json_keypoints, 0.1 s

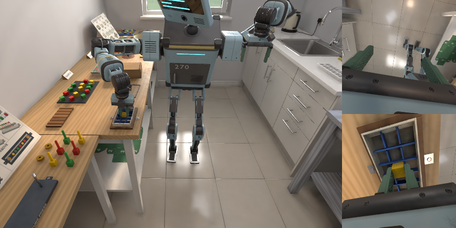R 500 -355 33, -5 -7 -100, -6 100 -6, 24. L 332 320 299, 0 0 -100, 0 -100 0, 110. Base. Camera 1331 -51 675, -80 -5 -60, -6 100 1
{"right": {"points": [505.8, -347.4, 153.1, 501.5, -377.6, 34.9, 498.9, -333.3, 32.0]}, "left": {"points": [331.6, 319.6, 419.2, 331.7, 254.6, 299.2, 331.7, 384.6, 299.1]}, "base": [0.0, 0.0, 0.000]}

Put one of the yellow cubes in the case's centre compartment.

{"right": {"points": [498.8, -355.3, 152.4, 499.7, -378.1, 32.7, 497.4, -336.1, 32.1]}, "left": {"points": [331.9, 319.8, 419.0, 332.0, 254.8, 299.0, 332.0, 384.8, 299.0]}, "base": [0.2, -0.1, 0.000]}
